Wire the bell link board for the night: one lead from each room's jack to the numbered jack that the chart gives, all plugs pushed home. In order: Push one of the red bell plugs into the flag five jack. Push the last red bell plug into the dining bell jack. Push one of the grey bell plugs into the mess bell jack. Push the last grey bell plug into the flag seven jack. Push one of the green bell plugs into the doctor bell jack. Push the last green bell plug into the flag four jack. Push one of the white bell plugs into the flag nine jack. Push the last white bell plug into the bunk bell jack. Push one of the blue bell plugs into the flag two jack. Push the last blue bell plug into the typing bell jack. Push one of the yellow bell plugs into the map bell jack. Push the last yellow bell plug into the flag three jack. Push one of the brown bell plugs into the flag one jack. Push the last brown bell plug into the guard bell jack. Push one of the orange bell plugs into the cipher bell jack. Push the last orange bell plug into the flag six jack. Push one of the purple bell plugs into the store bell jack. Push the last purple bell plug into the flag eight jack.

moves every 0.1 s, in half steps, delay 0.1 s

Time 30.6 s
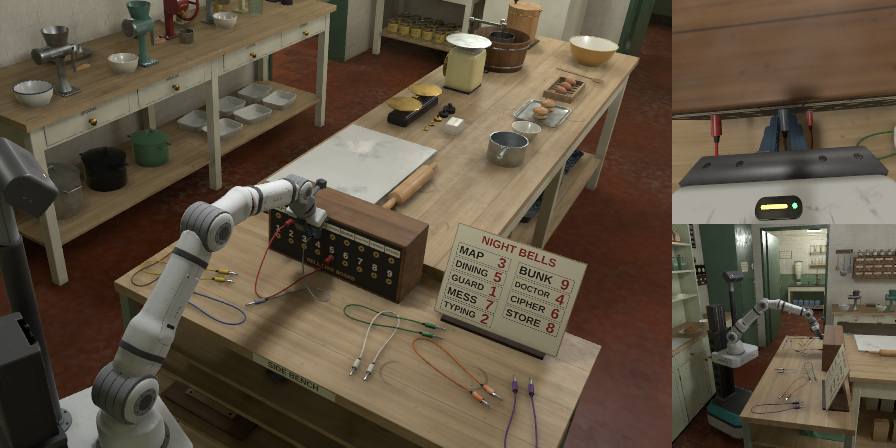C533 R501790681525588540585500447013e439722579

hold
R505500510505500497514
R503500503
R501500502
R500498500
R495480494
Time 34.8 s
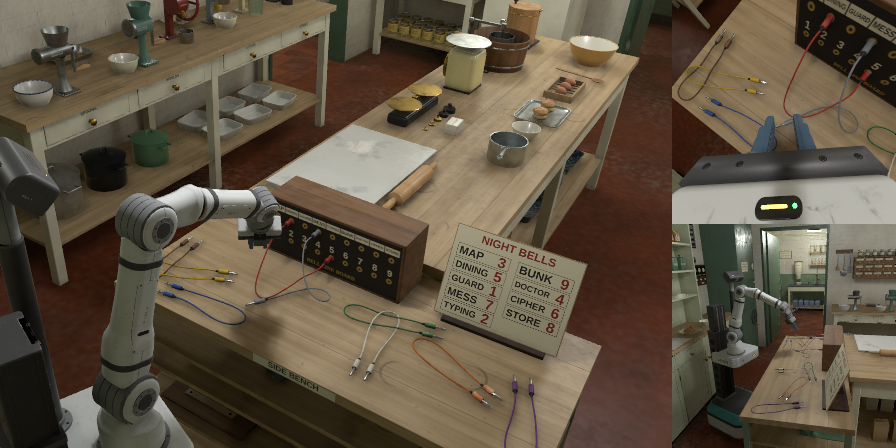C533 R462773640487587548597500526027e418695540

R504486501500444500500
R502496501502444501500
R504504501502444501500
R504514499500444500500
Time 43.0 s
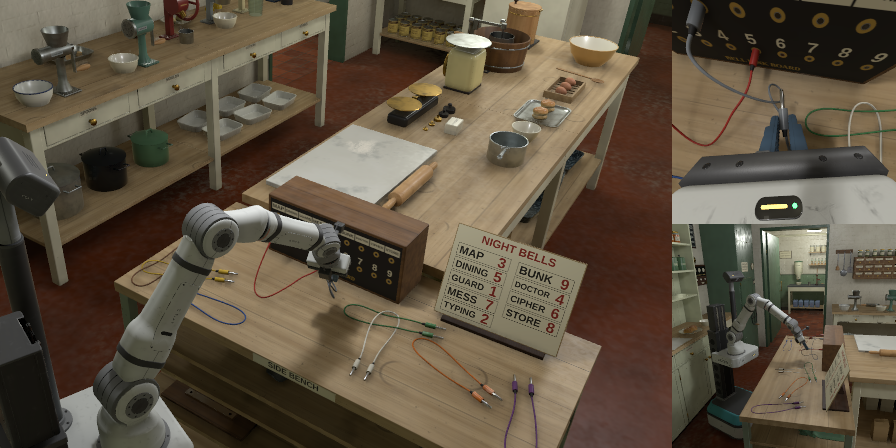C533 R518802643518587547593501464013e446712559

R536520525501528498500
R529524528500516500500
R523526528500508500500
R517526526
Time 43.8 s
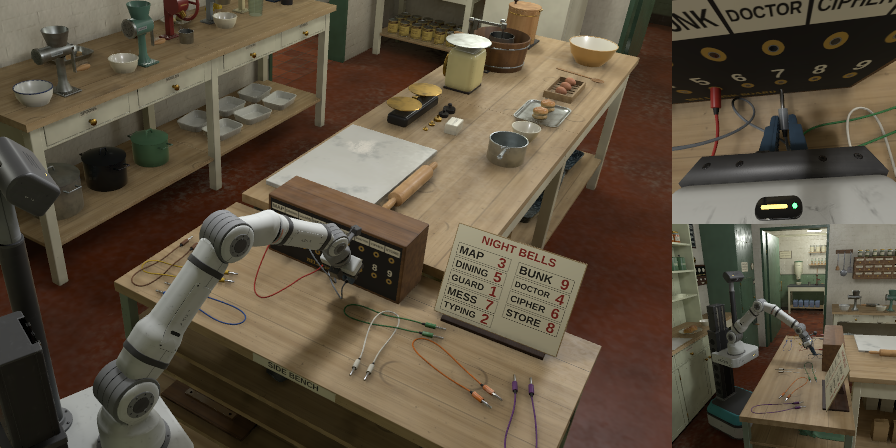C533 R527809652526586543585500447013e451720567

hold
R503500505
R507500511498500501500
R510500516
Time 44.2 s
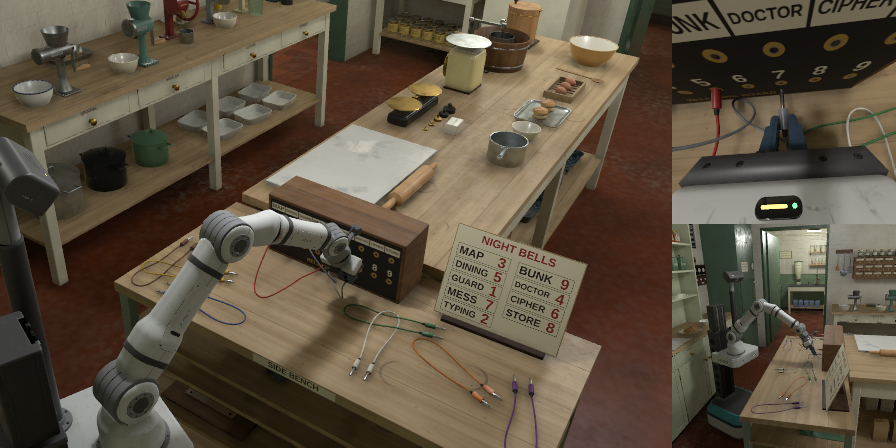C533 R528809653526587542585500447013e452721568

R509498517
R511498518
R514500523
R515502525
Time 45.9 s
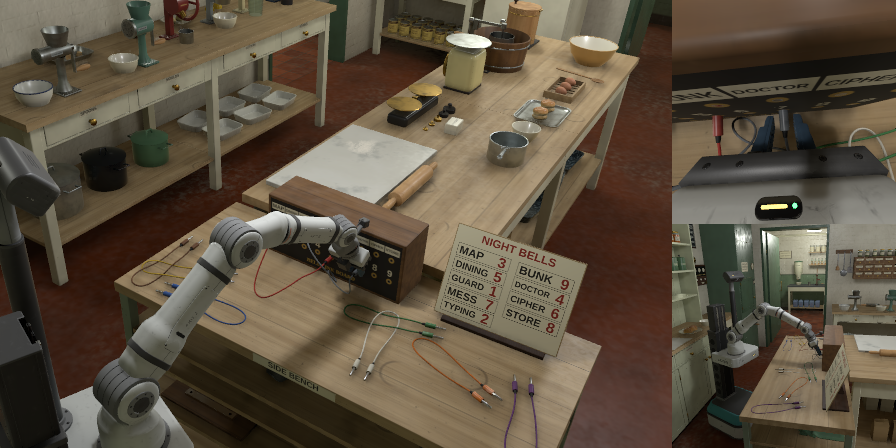C533 R532806660526587542585500447027e454725571

R475446438500506500500
R503464421500526500500
R543488419498546499500
R572510428498556499500
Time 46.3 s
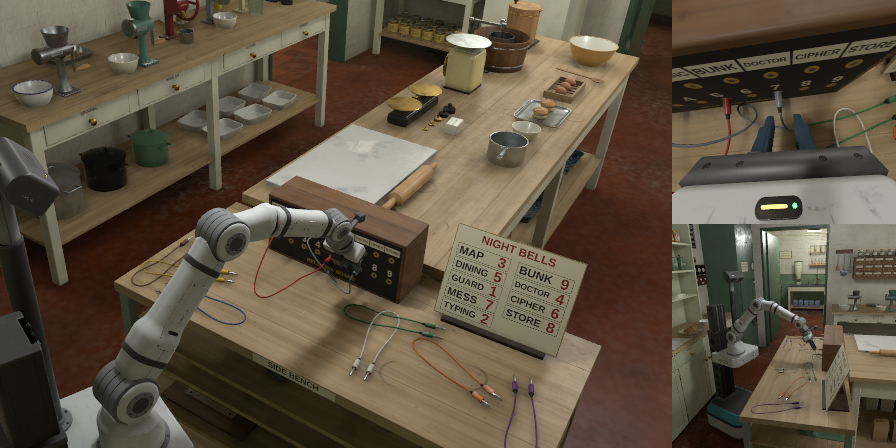C533 R531797646531587539578500437027e450716563

R584516437500560500500
R586518442500560500500
R588518445498560499500
R586518444498560499500
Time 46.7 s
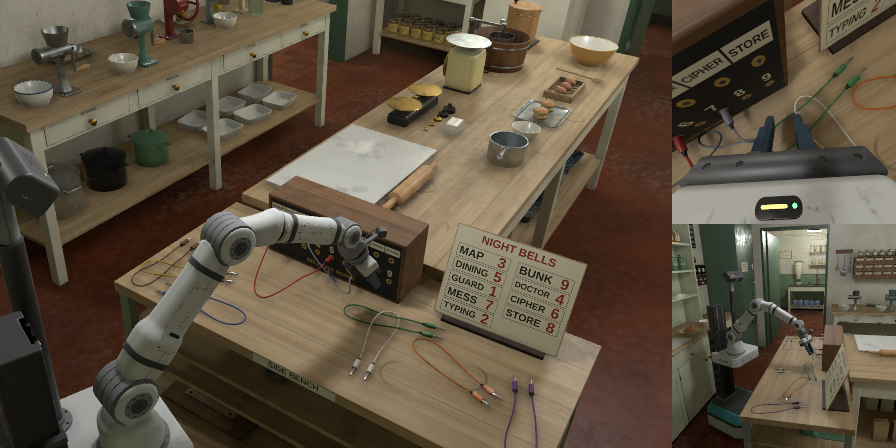C533 R548800633544587523545501411027e456721563

R586518444498560499500
R586518444499560498500
R584520444499560498500
R581524445501558498500
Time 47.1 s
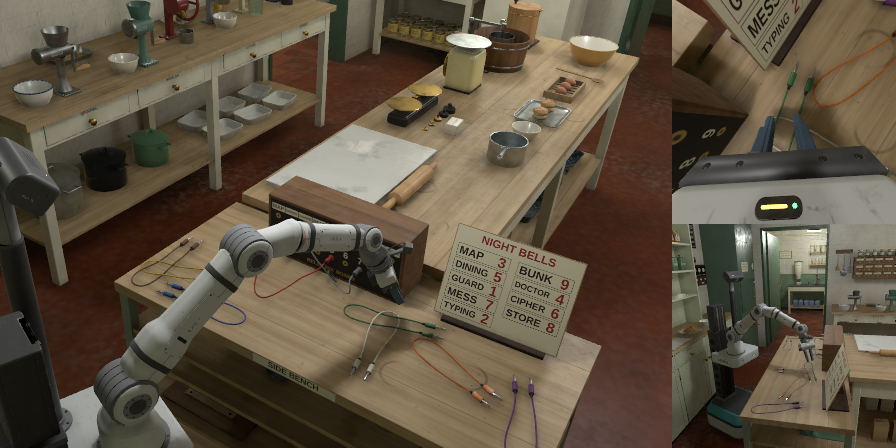C533 R566804621549587501502500400027e467733566

R575532452500552500500
R549542469498534499500
R521548485498516499500
R504530495
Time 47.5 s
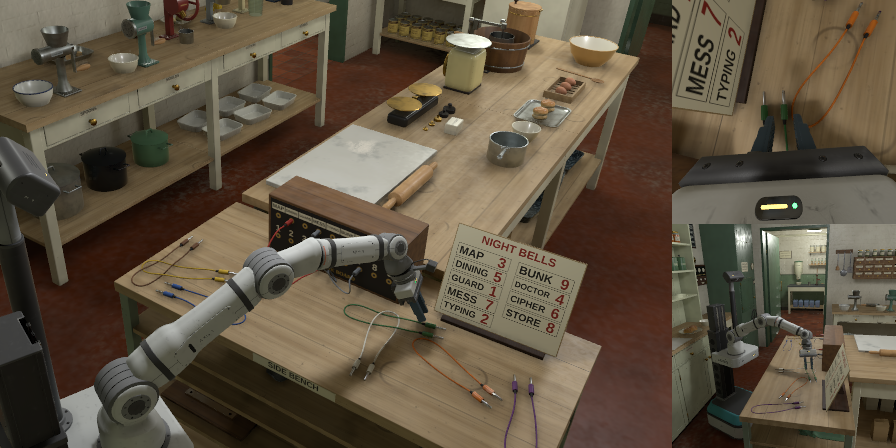C533 R579812613547587486471500404027e476748569

R501512498501500498500
R500500500
hold
hold
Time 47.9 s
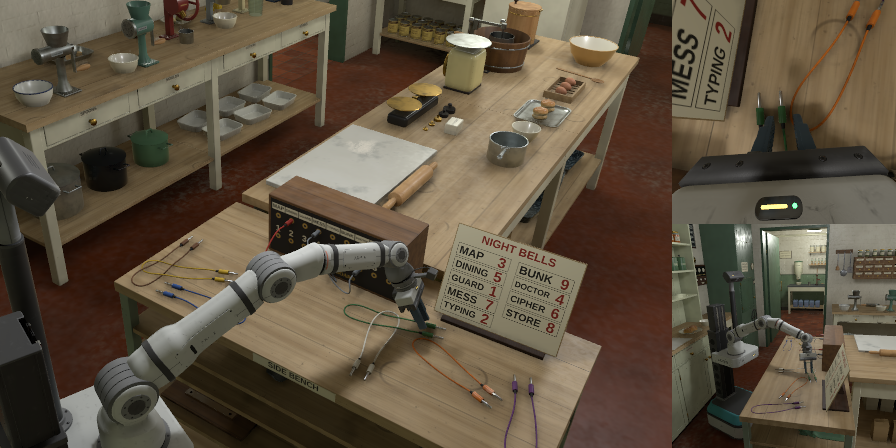C533 R579814613548587485471500404027e476748569

hold
R504498520500488500500
R509498538500478500500
R513498548500472500500
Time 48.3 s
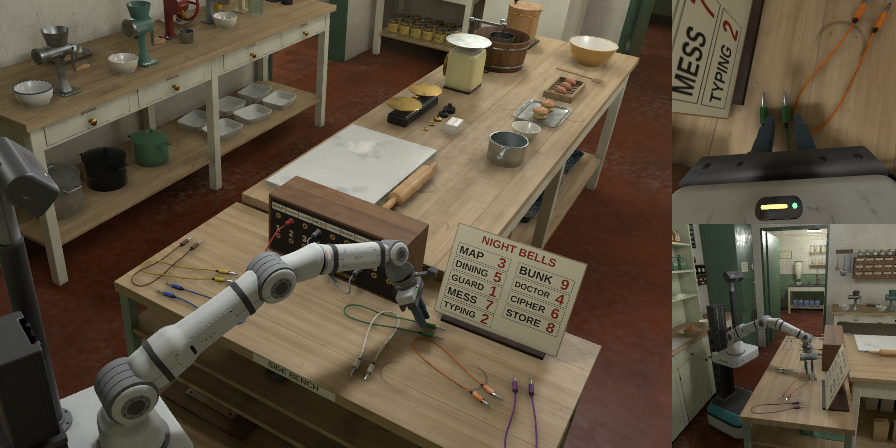C533 R580814616549587489478500402027e476750570

R512496543500474500500
R507496527500484500500
R501500511
hold
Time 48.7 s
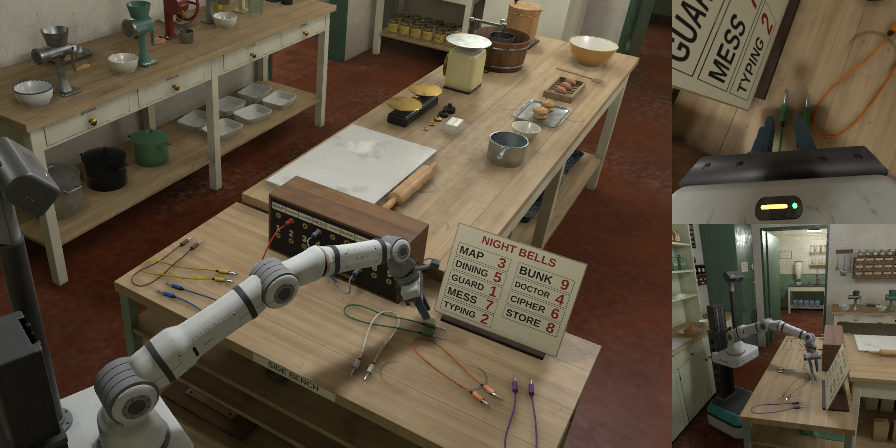C533 R582814622549587495490500400027e477754572

hold
R506514500500500500505
R513528498
R517538499
R515536498
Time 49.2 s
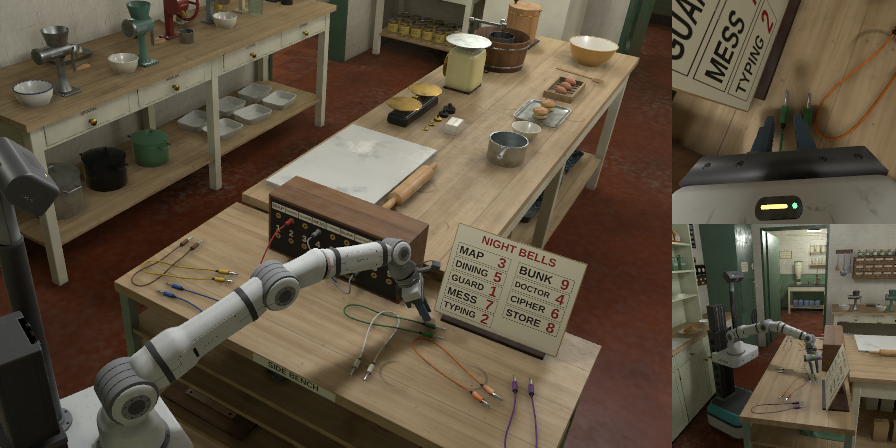C533 R584818622549587495490500400032e479759572

R511534499501502498500
R507528498
R502520499
R500512500
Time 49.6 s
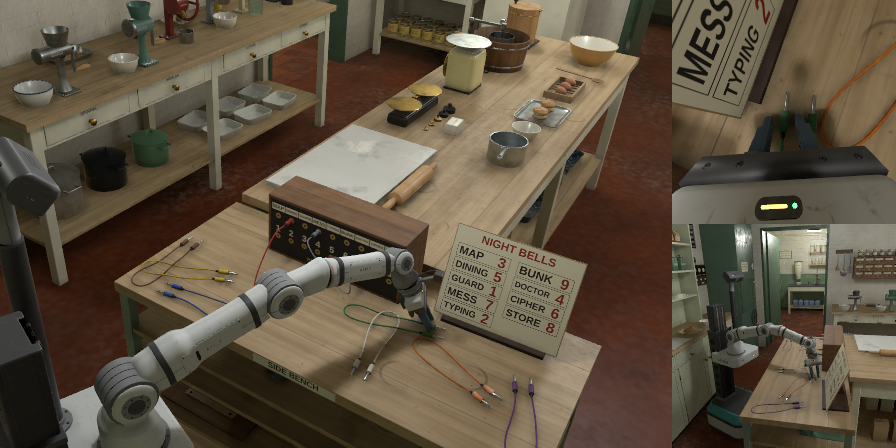C533 R586825622550586494489500401032e481763572

hold
hold
R500506500
R500504500501500502468
R500502500
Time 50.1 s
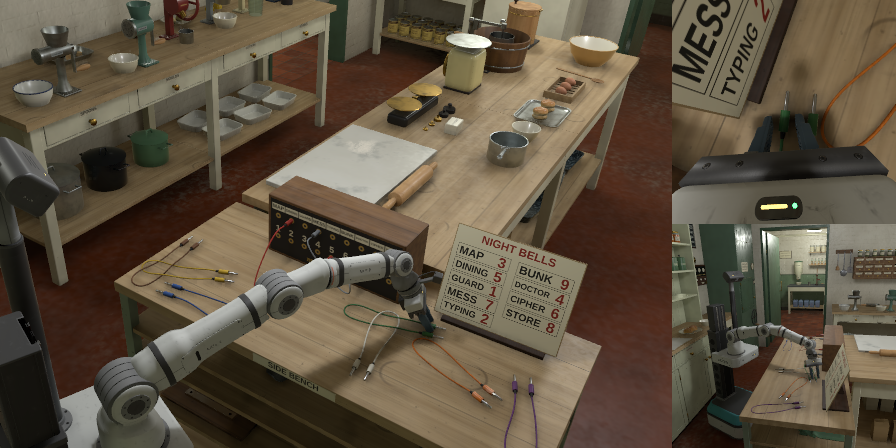C533 R586825622550586494489500401032e481763572

hold
hold
hold
hold
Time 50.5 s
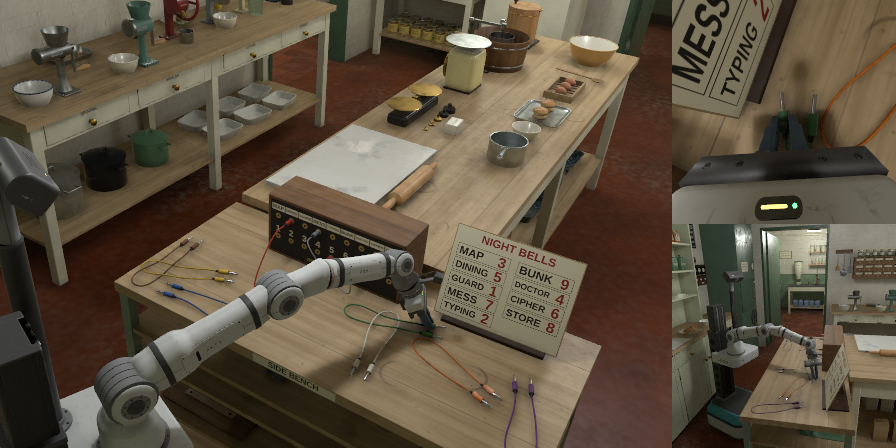C533 R586825622550587495489500401013e481764572

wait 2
R502482494
R502458488
R498436472500498500500
R491426462500496500500
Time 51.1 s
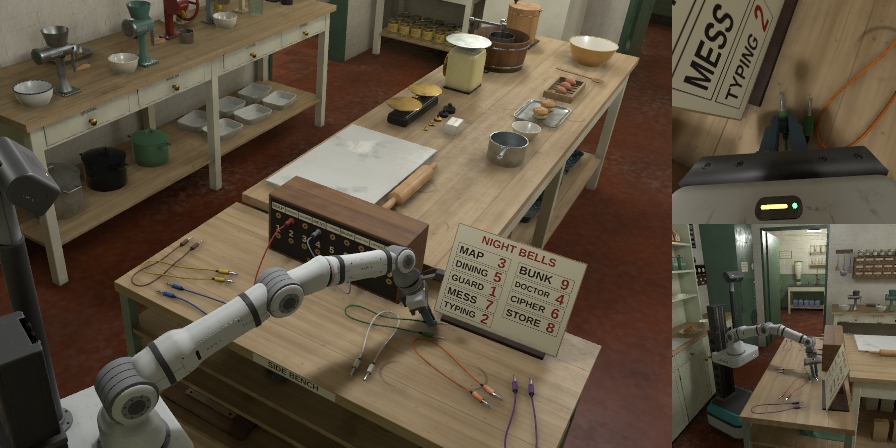C533 R586819620550587495490500401013e480761571

R471408470500490500500
R450392487500484500500
R435384499499480498500
R435386501499478496500
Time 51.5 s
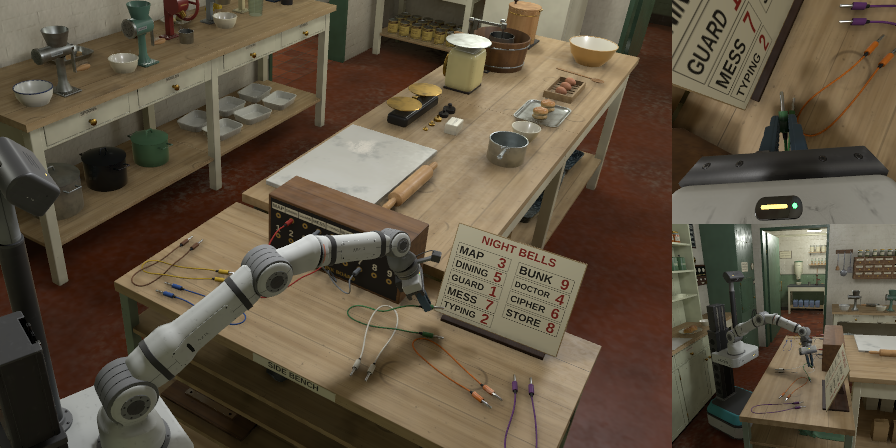C533 R579799616551586499498500400013e474741565

R435388501500478492500
R435386501502478488500
R435384501502478486500
R434386503502480486500
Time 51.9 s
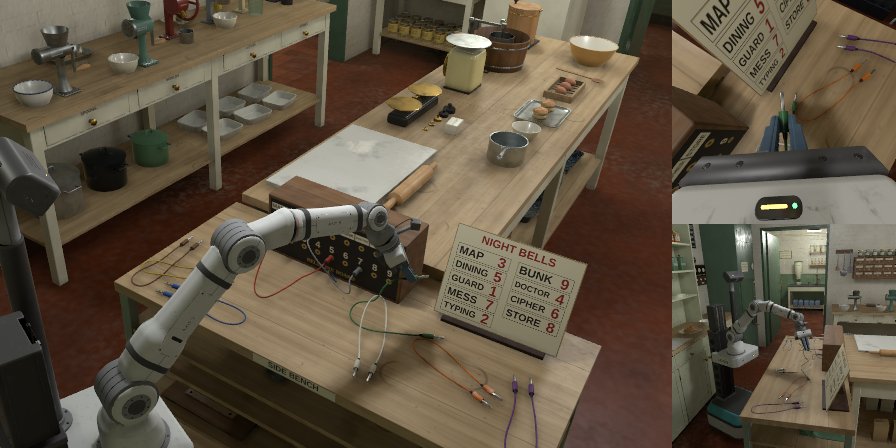C533 R563772616557581510517500401013e455716556

R435388501503486490500
R437386502502490494500
R436386504501494496500
R436388504501494498500
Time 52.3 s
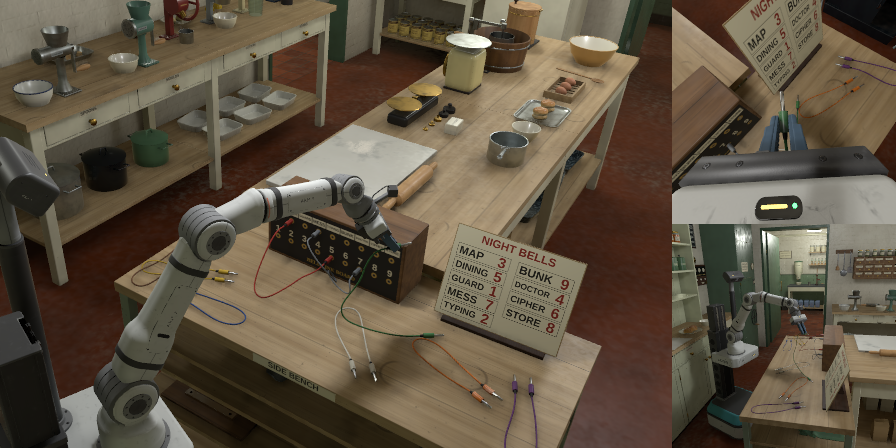C533 R550748617561578516525500403013e441705549

R437386502500490500500
R437388502499484502500
R441396501499482502500
R447406503500482500500
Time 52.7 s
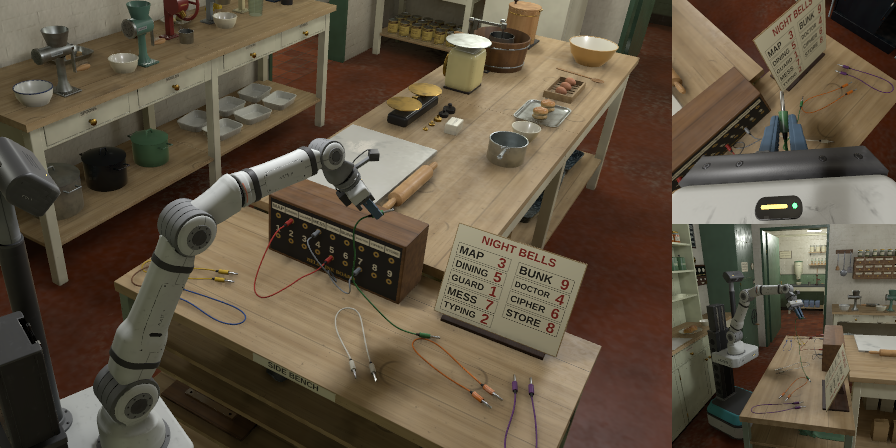C533 R536725617559578522534500406013e433700545

R453416503500482500500
R455422503500482500500
R456422501500482500500
R456422501500482500500
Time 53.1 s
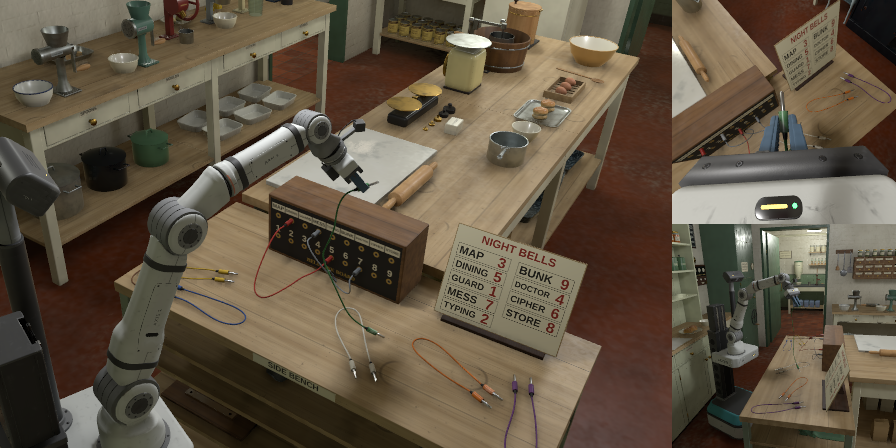C533 R526708617556578529546500411013e430699543

R458424502500482500500
R460426502500484500500
R461434503500486500500
R468446503500488500500
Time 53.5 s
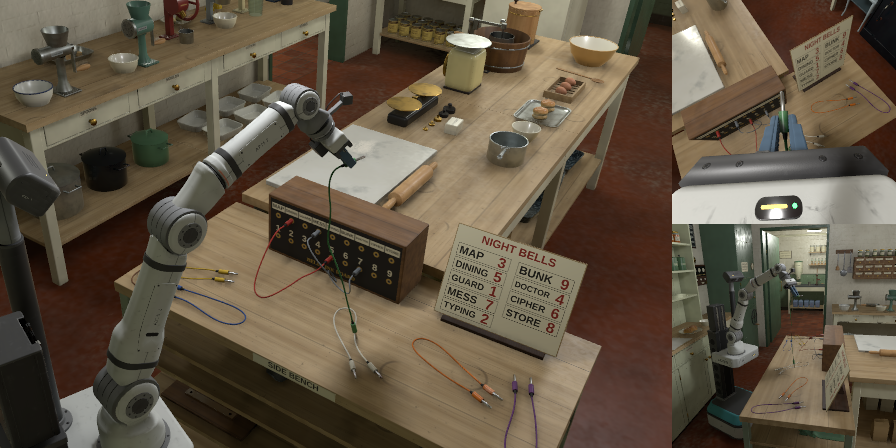C533 R518693618552578535556500417013e431699544

R483470501
R496490499
hold
hold
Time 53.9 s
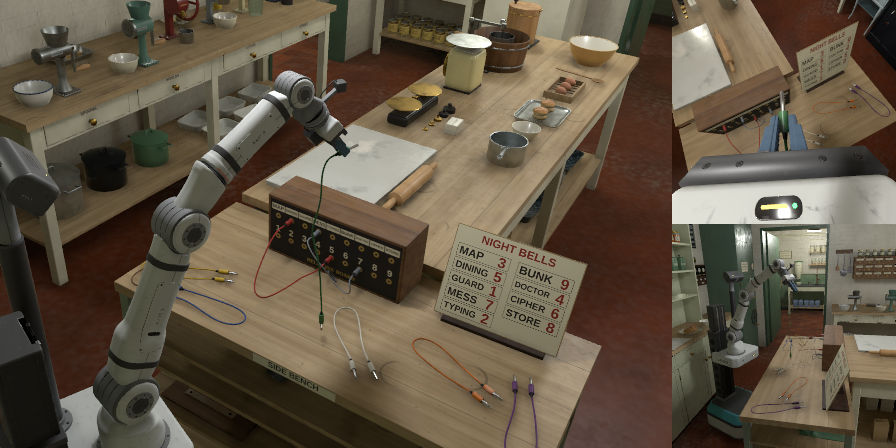C533 R515689618551578537559500419013e432700546

hold
hold
hold
hold
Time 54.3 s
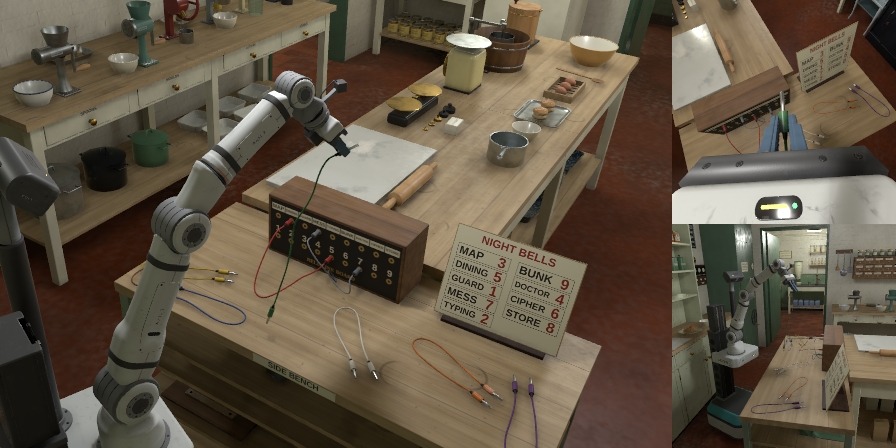C533 R515689618551578537559500419013e432700546

hold
hold
hold
hold
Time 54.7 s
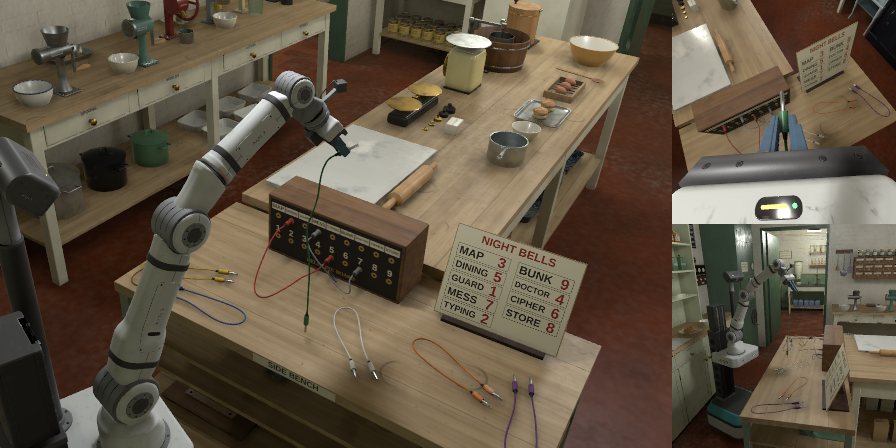C533 R516689618551578537559500419013e432700546

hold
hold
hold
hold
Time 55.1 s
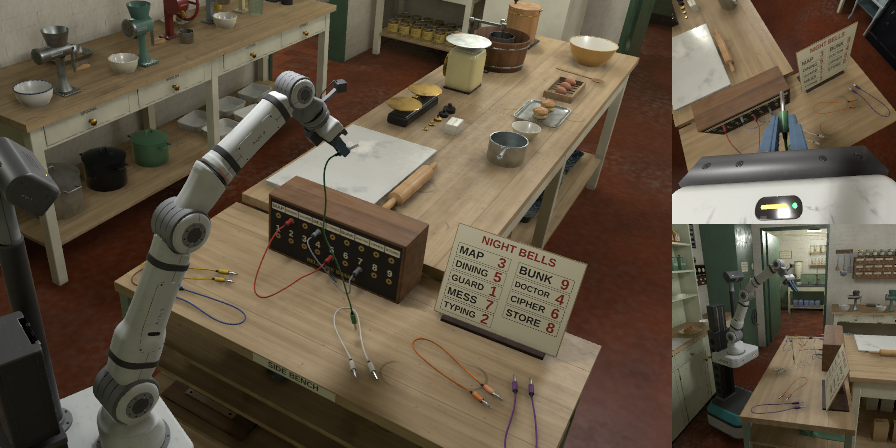C533 R516689618551578537559500419013e432700546

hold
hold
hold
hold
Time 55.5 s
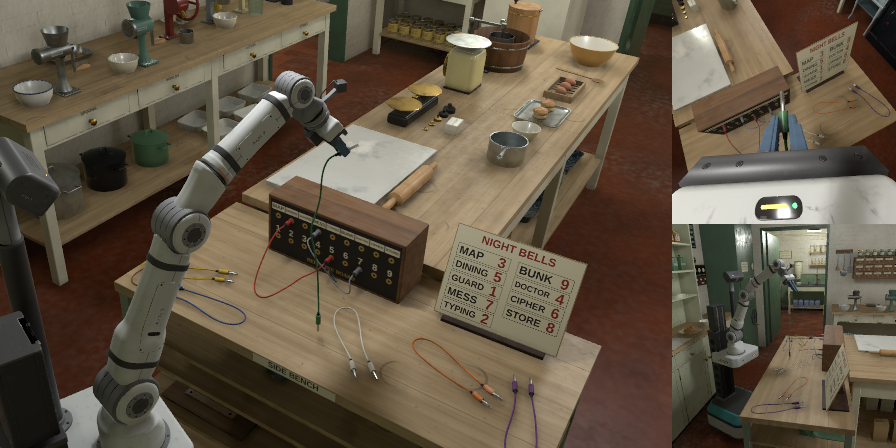C533 R516689618551578537559500419013e432700546

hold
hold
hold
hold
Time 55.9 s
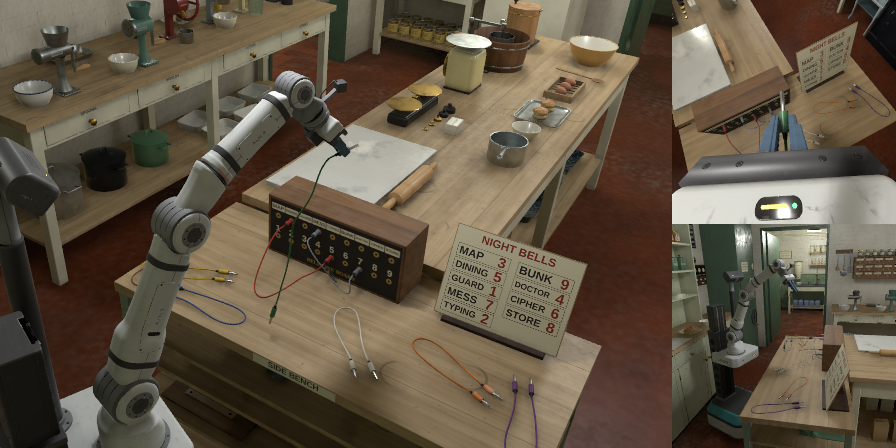C533 R515689618551578537559500419013e432700546

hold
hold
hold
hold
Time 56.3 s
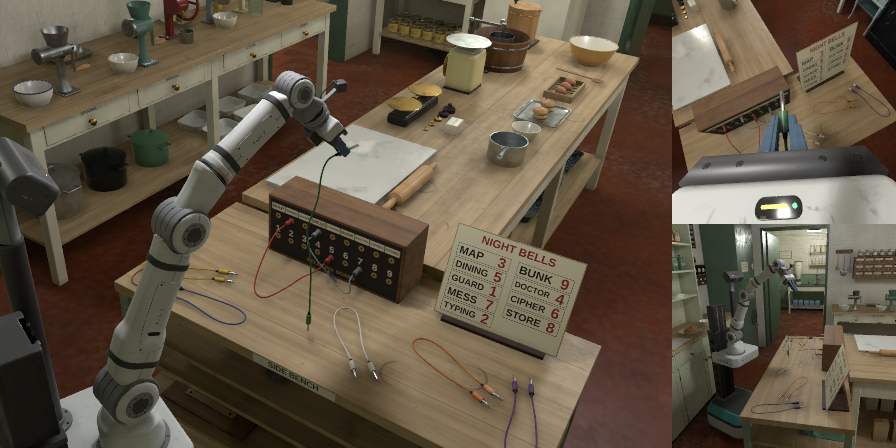C533 R516689618551578537559500419013e432700546

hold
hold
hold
R502520507
